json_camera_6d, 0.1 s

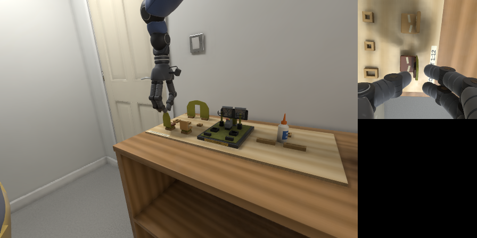R -59 -52 703, 5 96 27, -60 24 -76, 18, tips 0 -21 177, 15 20 178, -15 19 178. Base. Camera 277, -7 -95 -30
{"arm": {"position": [-0.059, -0.052, 0.703], "rotation": [0.796, 0.126, -0.592, -0.603, 0.245, -0.759], "gripper": 0.018, "thumb": [0.000, -0.021, 0.177], "index": [0.015, 0.020, 0.178], "middle": [-0.015, 0.019, 0.178]}, "base": [0.000, 0.000, 0.000]}

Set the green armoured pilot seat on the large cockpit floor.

{"arm": {"position": [-0.055, -0.036, 0.709], "rotation": [0.796, 0.130, -0.591, -0.604, 0.244, -0.759], "gripper": 0.024, "thumb": [0.000, -0.024, 0.176], "index": [0.015, 0.023, 0.178], "middle": [-0.015, 0.022, 0.178]}, "base": [0.000, 0.000, 0.000]}
